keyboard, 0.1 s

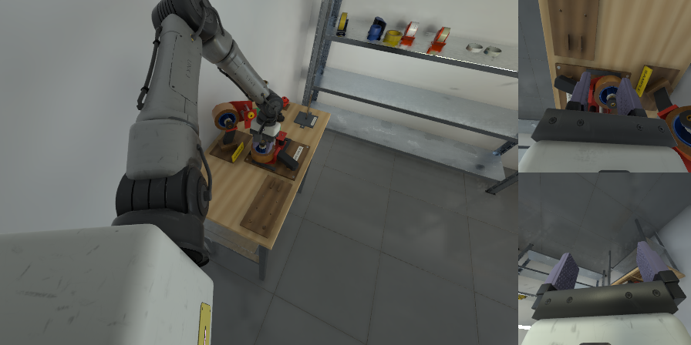R 447 365 -206, 6 99 10, -97 8 -23, 94. L 13 603 557, -11 97 -21, -89 0 46, 43. Base. Head 86 54. Camera 788, 0 81 58, 100 0 0

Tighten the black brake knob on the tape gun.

L> r2 s5 k1 q1
